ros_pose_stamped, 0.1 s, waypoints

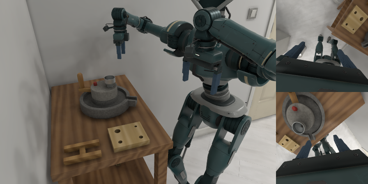R 279 -412 273, 1 0 -100, -72 -69 -1, 75. L 316 156 332, 0 0 -100, 0 -100 0, 110. Base. Camera 847 567 666, -49 -72 -49, -82 58 -3
right_pose: {position: {x: 0.2785, y: -0.4121, z: 0.2733}, orientation: {x: -0.920, y: 0.391, z: -0.003, w: 0.003}}
right_gripper: {position: 0.0748}
left_pose: {position: {x: 0.3164, y: 0.1557, z: 0.3322}, orientation: {x: 1.000, y: 0.000, z: 0.000, w: 0.001}}
left_gripper: {position: 0.1100}
base: {forward: 0.0000, left: 0.0000, turn_left: 0.000}

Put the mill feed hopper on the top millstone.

finished: true
